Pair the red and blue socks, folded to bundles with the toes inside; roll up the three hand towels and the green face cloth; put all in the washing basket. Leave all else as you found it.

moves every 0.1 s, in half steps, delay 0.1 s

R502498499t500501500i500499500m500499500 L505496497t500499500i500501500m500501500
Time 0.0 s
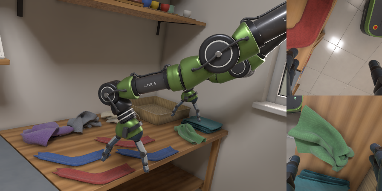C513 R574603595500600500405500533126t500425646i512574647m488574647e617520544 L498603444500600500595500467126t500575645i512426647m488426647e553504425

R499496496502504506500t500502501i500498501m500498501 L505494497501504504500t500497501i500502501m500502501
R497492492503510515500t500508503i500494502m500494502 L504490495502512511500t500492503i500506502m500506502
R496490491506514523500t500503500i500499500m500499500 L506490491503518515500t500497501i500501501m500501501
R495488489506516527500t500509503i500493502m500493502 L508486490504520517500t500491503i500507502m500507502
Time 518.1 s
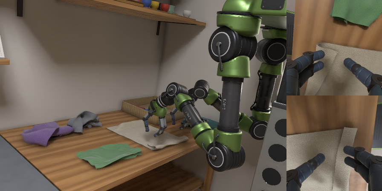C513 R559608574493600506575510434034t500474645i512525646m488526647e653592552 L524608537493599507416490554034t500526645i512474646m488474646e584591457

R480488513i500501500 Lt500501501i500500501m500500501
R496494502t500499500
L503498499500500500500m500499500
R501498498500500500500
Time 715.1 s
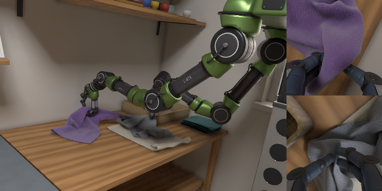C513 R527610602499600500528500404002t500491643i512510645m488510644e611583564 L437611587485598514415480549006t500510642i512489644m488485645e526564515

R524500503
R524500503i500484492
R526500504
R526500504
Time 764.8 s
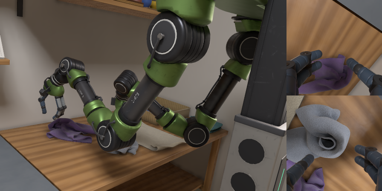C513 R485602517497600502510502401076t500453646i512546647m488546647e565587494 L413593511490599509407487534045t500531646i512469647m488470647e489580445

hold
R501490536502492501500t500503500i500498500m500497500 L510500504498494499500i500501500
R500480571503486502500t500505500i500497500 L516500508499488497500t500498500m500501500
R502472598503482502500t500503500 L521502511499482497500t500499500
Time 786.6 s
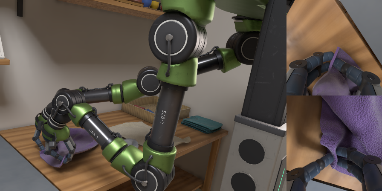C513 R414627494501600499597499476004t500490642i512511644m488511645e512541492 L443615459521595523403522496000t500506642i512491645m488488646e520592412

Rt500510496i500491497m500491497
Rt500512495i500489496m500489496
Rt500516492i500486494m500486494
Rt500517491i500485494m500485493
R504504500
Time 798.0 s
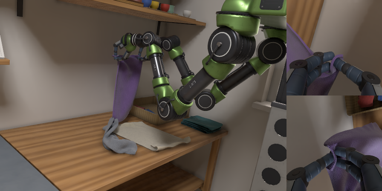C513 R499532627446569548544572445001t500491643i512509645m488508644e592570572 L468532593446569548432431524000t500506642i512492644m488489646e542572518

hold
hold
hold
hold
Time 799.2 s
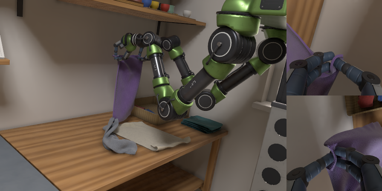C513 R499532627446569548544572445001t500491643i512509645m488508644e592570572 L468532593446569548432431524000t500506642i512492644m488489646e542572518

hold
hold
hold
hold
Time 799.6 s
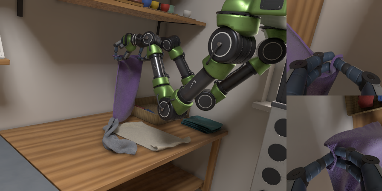C513 R499532627446569548544572445001t500491643i512509645m488508644e592570572 L468532593446569548432431524000t500506642i512492644m488489646e542572518

hold
hold
hold
hold
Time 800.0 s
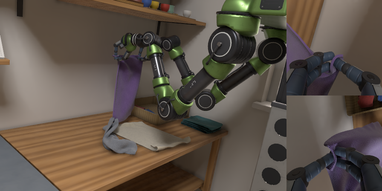C513 R499532627446569548544572445001t500491643i512509645m488508644e592570572 L468532593446569548432431524000t500506642i512492644m488489646e542572518

R484500521 L484500521
R466502542 L466502542
R452504560 L450504560499502502500
R447506564 L446506563
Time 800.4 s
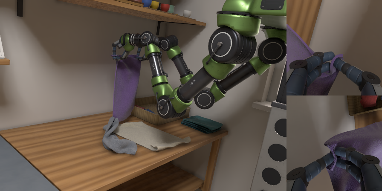C513 R496532632446569548544572446001t500491643i512509645m488508644e590568574 L465532597446570548432431524000t500506642i512492644m488489646e541571519

R452508560499502502500 L451508559
R460510548 L460510548500502500500
R476516530498502499500 L473514530498502499500
R490522512498500496500 L488522511498500496500
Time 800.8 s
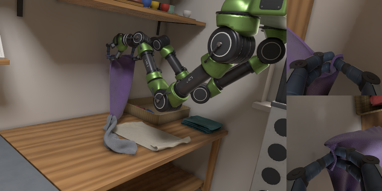C513 R487534642447570548543571445000t500491643i512509645m488508644e586563579 L456534607447570548432431526000t500506642i512492644m488489646e537565524

R503530495496500495500 L502530494496500495500
R512534484496500495500 L512534481496500495500
R522534474496500495500 L522534474495500497500
R528532468 L528532468495500497500
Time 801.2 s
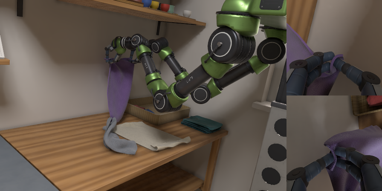C513 R487540641449572546545568443001t500491643i512509645m488508644e587563579 L456540606449573546431434528000t500506642i512492644m488489646e536566523

R533530464498500496500 L533530464
R536528462497500498500 L535528461497502498500
R539530461497500498500 L539530458497502498500
R541534458498500496500 L540532457497502498500
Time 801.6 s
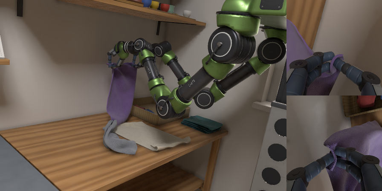C513 R493545635450574545546567442001t500491643i512509645m488508644e591569575 L461545600450574545430435530000t500506642i512492644m488489646e540571519

R542538456496500495500 L542538456495502497500
R546544454494500491500 L546544454493502493500
R549548453492498490500 L549548453491502492500
R553552451492498490500 L552552452491500492500
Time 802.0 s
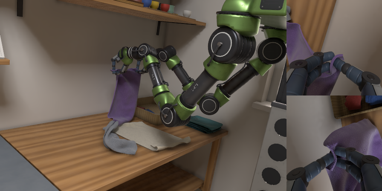C513 R500552627453577543549563440001t500491643i512509645m488508644e597575571 L469552593453577543429438533000t500506642i512492644m488489646e545577512

R553554451494498491500 L553554451491500492500
R553554451494498491500 L553554451491502492500
R551554454493500488500 L552554452489502491500
R550556456491500487500 L550554456489502491500
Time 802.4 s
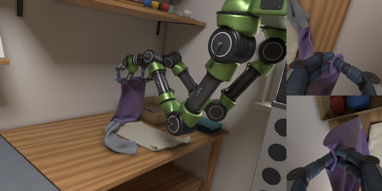C513 R509562619456581539553558438001t500491643i512509645m488508644e606581566 L478562584457581539426443536000t500506642i512492644m488489646e552583504

R549558457490500486500 L547556456488502490500
R549558457489498488500 L546558458489502488500
R549558457490498489500 L547558456489502488500
R549558457490500489500 L549558457490502489500
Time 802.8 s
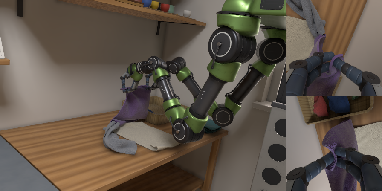C513 R517572611462586534557551435001t500491643i512510645m488508644e614585563 L486572577463586534423451541000t500506642i512492644m488489646e558587497

R549558457490500489500 L549558457489502491500
R548558459490500486500 L549558457488502490500
R548558459490498486500 L547558456488502490500
R548558459490498486500 L546560458489502488500
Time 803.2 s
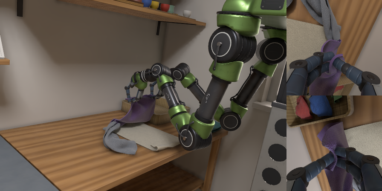C513 R525583604468590529560543433001t500491643i512510645m488508644e622588559 L494583569468590529421458545000t500506642i512492644m488489646e564590488

R546560458489498488500 L546560458489502488500
R548558459489498488500 L548558459487502487500
R548558459488498485500 L548558459487502487500
R548558459488498485500 L546558458487502487500
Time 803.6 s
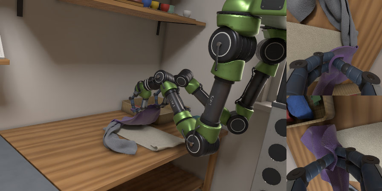C513 R533593597475594523564534431001t500491643i512510645m488508644e630590557 L502593562475594523419467548000t500506642i512492644m488489645e570592480

R546560458488498485500m500485493 L546560458487502487500
R546560458488498485500 L546560458487502487500
R546560458488498485500 L548560459487502487500
R548560459488498485500 L548560459487502487500
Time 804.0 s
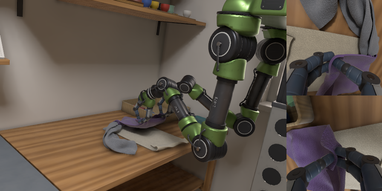C513 R541604589483597516567523430001t500491643i512510645m488508644e638592555 L510604555483597516417477552000t500506642i512492644m488489645e575593473

R548560459488498485500 L546560458488502485500
R544556461487498487500 L542556460487502487500
R532540473 L530538472
hold
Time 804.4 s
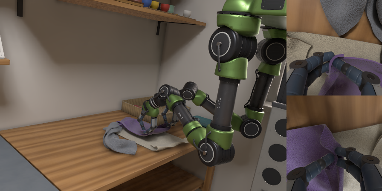C513 R548613583490599509570514429001t500491642i512510645m488508644e645592553 L517613548490599509417487554000t500506642i512492644m488489645e579592465

L505506496499500497500
hold
hold
hold
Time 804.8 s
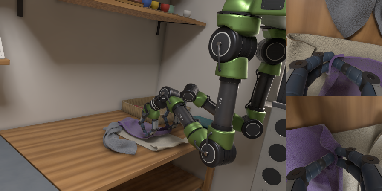C513 R550616581492599507570511429001t500492642i512510645m488508644e647593553 L519616547492599508417489554000t500506642i512492644m488489645e580592464

hold
R502500489498500496500 L502500489498498499500
R503504481 L502504482497496498500
R503506473496500495500 L502506475495496497500
R502508471496500495500 L500506474495496497500
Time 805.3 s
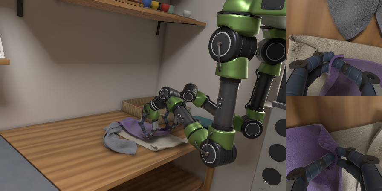C513 R550616580493600506570509429001t500492642i512510645m488508644e647592553 L519616545493600506416491553000t500506641i512492644m488489645e580592464

R500506474496500495500 L499506476496494495500
R500506478494498494500 L496504481494494494500
R494504491489498488500 L491504492489496488500
R487504501483498482500 L486502503485498483500
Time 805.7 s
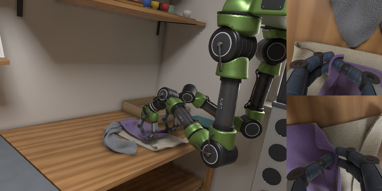C513 R550618575496600503571505429001t500492642i512510645m488508644e646592553 L518618541496600503414495551000t500505641i512492644m488489645e581592463

R481502511481498478500 L480502513480500480500
R479504518479498477500 L478502517479500477500
R480504520481498478500 L478504519480500480500
R480506520483498482500 L481506519481500481500
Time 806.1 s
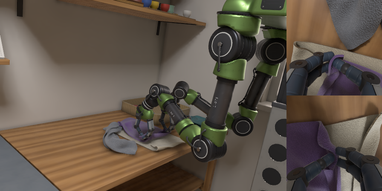C513 R547619577509599492571488431000t500492642i512510645m488508645e636591555 L515618543509599492414512550000t500505641i512492645m488489645e574593473

R481508519485498483500 L481510519483500482500
R481510519485498483500 L479510518485500483500
R481512519485498483500 L478512519485500483500
R482512517484498485500 L481510519486500484500
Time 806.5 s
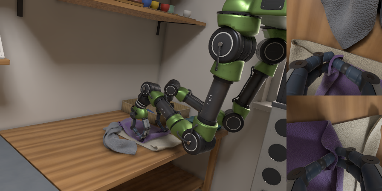C513 R544620580520596482570473433000t500492642i512510646m488509645e626589558 L512620546520596482416526548000t500505641i512492645m488489645e566591483

R488508511489498491500 L487506513490500489500
R494502506
hold
R501498498500500500500
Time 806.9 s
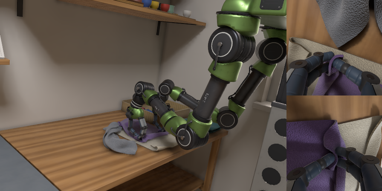C513 R541622582526594477568465436000t500492642i512510646m488509645e619587561 L509622548526594476418534546000t500505641i512492645m488489645e561590489

R503498499
hold
hold
hold
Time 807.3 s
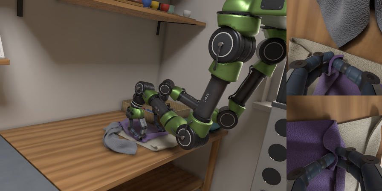C513 R542622582526594477568465436000t500492642i512510646m488509645e619587561 L509622548525594476418534546000t500505641i512492645m488489645e561590489

R503500499
L502500501
hold
R500500500
L501498498
L501498498
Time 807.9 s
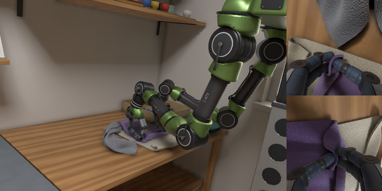C513 R541622582526594477568465436000t500492642i512510646m488509645e619587561 L509622548525594476418534546000t500505641i512492645m488489645e561590489

hold
R499500502 L499500502
R496500507498500496500 L491500506498500496500
R491500511496500495500 L485500512496500495500
R487502513496500495500 L483500515496500495500
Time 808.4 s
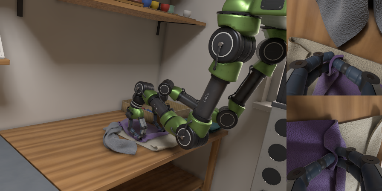C513 R541622583526594477568465436000t500492642i512510646m488509645e618587562 L509622549526594476418534546000t500505641i512492645m488489645e561589490

R486502515496500495500 L483502515496500495500
R486502515496500495500 L483502515496498495500
R491500511 L485500512
R494498506498500499500
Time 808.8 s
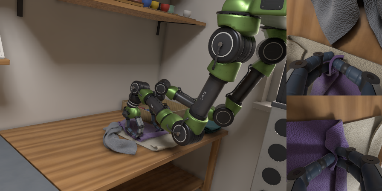C513 R539622585530592474567461437000t500492642i512510646m488509645e614585564 L506622551529592474419539545000t500505641i512492645m488489645e557588494

L496498502498500499500
L500498500
hold
hold
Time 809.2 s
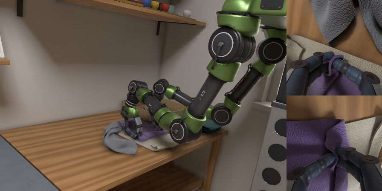C513 R538622586530591473567460437000t500492642i512510646m488509645e613584564 L504622552530591473420540544000t500505641i512492645m488489645e555587496

R500500500 L503500499502500501500t500484491
Rt500512495i500488495m500490496 L502500501t500490495i500509496m500512495
R499500502502500501500t500499500i500499499m500501500 L500498500503500502500t500503501i500499500m500502499
R499498502t500491503i500506501m500508502 L499498502t500512504i500492502m500495501
R499498502501500503500t500487503i500509501m500511502 L500498500502500504500t500516504i500489502m500491501
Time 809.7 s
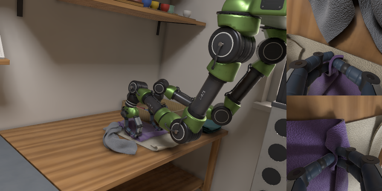C513 R537622586530592473567460437002t500491643i512511646m488509645e613584564 L504622553530592474420539545000t500506641i512491645m488489646e555587495

R499498502501500503500t500489503 L502498501t500513504i500492502
R499496502t500492501i500507500m500507500 L502496501t500509501i500493500m500493500
R499494502502500504500m500504500 L501494503502502504500t500504500i500496500m500496500
R499488502504500505500t500497500i500503500m500503500 L499490502504502505500t500503500i500496500m500496500
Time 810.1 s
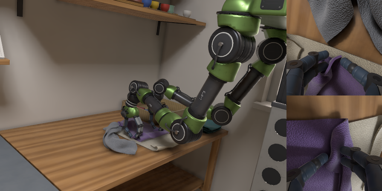C513 R537622586529592474567461437023t500479646i512520647m488519647e613584564 L504622553529592474419538545023t500521646i512481647m488481646e556587495

R499484502507500507500t500497500i500503500m500504500 L499484502506500506500t500503500i500496500m500496500
R499480502507500507500m500503500 L499478502507500507500
R499476502509500508500t500497500i500504500m500504500 L498474503509500508500t500503500i500496500m500497500
R501472503508500510500 L498474503508500510500
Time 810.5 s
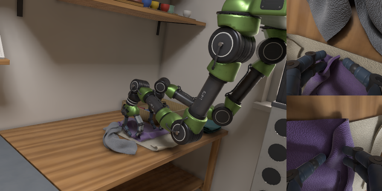C513 R536620587526594477568466436031t500475646i512523647m488523647e614585564 L504620553525594477418534546031t500525646i512477647m488476646e556587494

R502470504508500510500t500496500i500504500m500504500 L496470502508500510500t500504500i500496500m500496500
R505464508511500512500 L494464501510500514500
R505456510515500517500t500496500i500503500m500503500 L492456502515500517500t500504500i500497500m500496500
R509450513518500521500t500497500i500503500m500503500 L489450502519500519500t500503500i500497500m500497500
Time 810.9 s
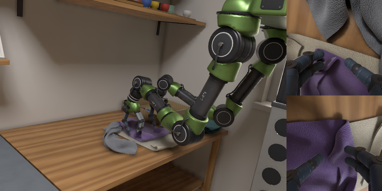C513 R536615588520596482570473434039t500472646i512527647m488527647e615586563 L503615554519596482416526548038t500528646i512473647m488473646e557588493

R510450514518500521500 L489450502519500519500
R508464510513500513500 L492464502512500515500
Ri500501500 Lm500499500
hold
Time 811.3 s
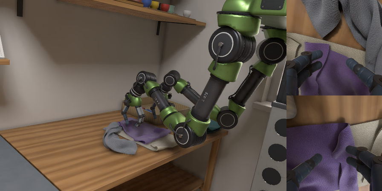C513 R537607590509599492572488432044t500469646i512530647m488530647e620587561 L500607555509599492414512550044t500531646i512470647m488470646e559589491

hold
hold
hold
R509496496501500503500 L479496484503492502500t500505500i500495500m500496500
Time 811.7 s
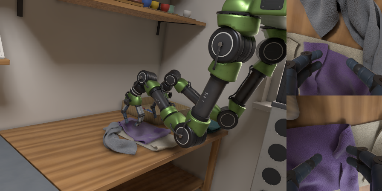C513 R537607591508599493572489432044t500469646i512530647m488530647e620587561 L500607555508599493414510550044t500531646i512470647m488470646e559589491

R517496496502500504500t500502500i500499500m500499500 L456494469504482505500t500504500i500496500
R522496495t500501500 L437492457505476508500t500508500i500492500m500492500
R523496493503502502500 L433490452505474508500t500503500i500496500m500496500
R523494493503502502500t500501500i500499500m500499500 L433490452505474508500t500509500i500491500m500491500
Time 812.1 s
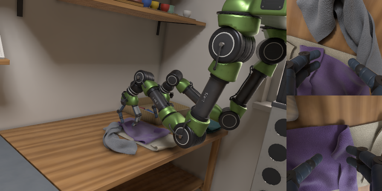C513 R539606590507600493573491432043t500470646i512530647m488530647e622588561 L494606551506600495410508543053t500536646i512466647m488466646e558589490

R522494495504502505500 L434490455505474508500t500503500i500496500m500496500
R523494493t500505499i500497499m500497499 L434490455505474508500t500510500i500490500m500490500
R522496495502500504500t500501500i500499500m500499500 L437492457505474508500
R517496496503500502500i500499500 L456494469503482507500
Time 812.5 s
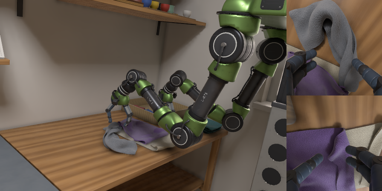C513 R542606590505600495572493431041t500470646i512529647m488529647e626589559 L483605545503600498405503531065t500542646i512459647m488459647e555588489

hold
hold
hold
L503498499
